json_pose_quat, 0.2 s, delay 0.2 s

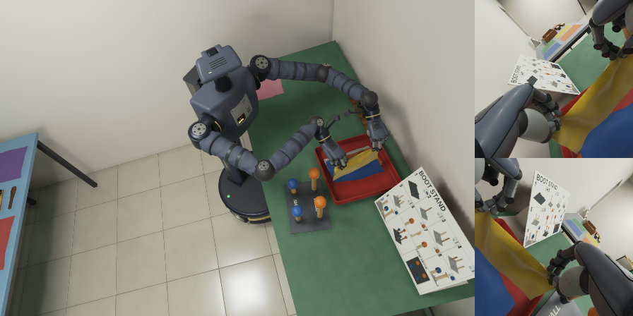R 599 50 188, 20 -13 -97, 93 -30 23, 0, tips 17 49 121, 23 62 125, 6 63 124, -10 43 56, -22 42 51. L 692 200 192, 20 -12 -97, -69 69 -23, 0, tips 15 -42 122, 23 -56 125, 6 -55 124, -10 -43 56, -22 -41 51. Base. Camera 872 -626 1489, -45 30 -84, 78 59 -21
{"right": {"position": [0.599, 0.050, 0.188], "rotation": [0.111, 0.805, 0.581, 0.046], "gripper": 0.000, "thumb": [0.017, 0.049, 0.121], "index": [0.023, 0.062, 0.125], "middle": [0.006, 0.063, 0.124], "ring": [-0.010, 0.043, 0.056], "little": [-0.022, 0.042, 0.051]}, "left": {"position": [0.692, 0.200, 0.192], "rotation": [0.070, -0.382, 0.917, -0.097], "gripper": 0.000, "thumb": [0.015, -0.042, 0.122], "index": [0.023, -0.056, 0.125], "middle": [0.006, -0.055, 0.124], "ring": [-0.010, -0.043, 0.056], "little": [-0.022, -0.041, 0.051]}, "base": [0.000, 0.000, 0.000]}

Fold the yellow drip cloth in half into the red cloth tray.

{"right": {"position": [0.630, 0.031, 0.175], "rotation": [0.134, 0.819, 0.556, 0.051], "thumb": [0.017, 0.056, 0.118], "index": [0.022, 0.056, 0.123], "middle": [0.006, 0.059, 0.122], "ring": [-0.011, 0.042, 0.056], "little": [-0.021, 0.042, 0.051]}, "left": {"position": [0.732, 0.177, 0.181], "rotation": [0.086, -0.357, 0.923, -0.119], "thumb": [0.017, -0.052, 0.118], "index": [0.022, -0.051, 0.122], "middle": [0.006, -0.051, 0.122], "little": [-0.021, -0.041, 0.051]}}
